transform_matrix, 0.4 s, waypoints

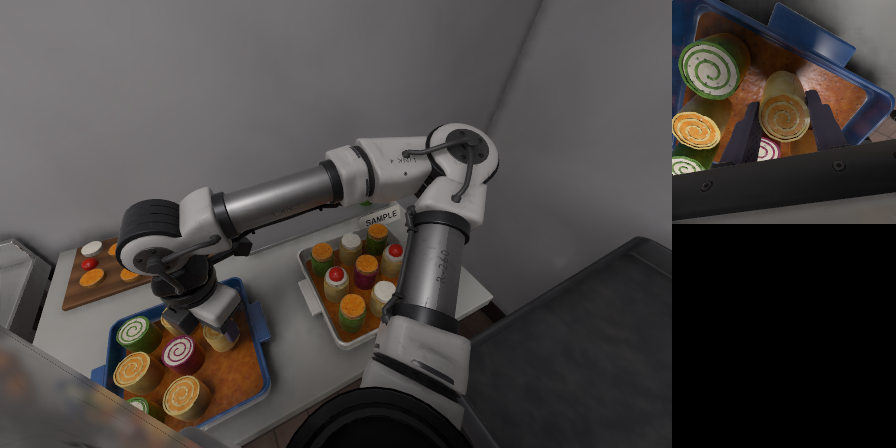R 350 282 74, -1 0 -100, -4 -100 0, 41. Base. Head 22 45. Camera 245 31 510, 66 26 -71, 37 -93 0
matrix: 0.999 -0.039 -0.008 0.350 -0.039 -0.999 0.004 0.282 -0.009 -0.003 -1.000 0.074; gripper: 0.041
base: 0.000 0.000 0.000
head: 0.384 0.786

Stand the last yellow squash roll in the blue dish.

matrix: 0.999 -0.038 -0.009 0.349 -0.038 -0.999 0.005 0.281 -0.009 -0.005 -1.000 0.051; gripper: 0.039
